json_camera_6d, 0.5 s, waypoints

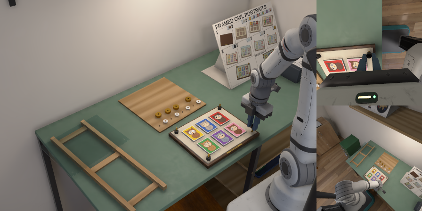R 360 76 1466, 0 78 63, 62 50 -61, 15. Base. Camera 1032, 0 -78 -63
{"arm": {"position": [0.360, 0.076, 1.466], "rotation": [0.785, -0.387, 0.483, 0.619, 0.497, -0.608], "gripper": 0.015}, "base": [0.000, 0.000, 0.000]}

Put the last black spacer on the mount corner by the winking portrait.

{"arm": {"position": [0.360, 0.092, 1.479], "rotation": [0.785, -0.387, 0.483, 0.619, 0.497, -0.608], "gripper": 0.007}, "base": [0.000, 0.000, 0.000]}
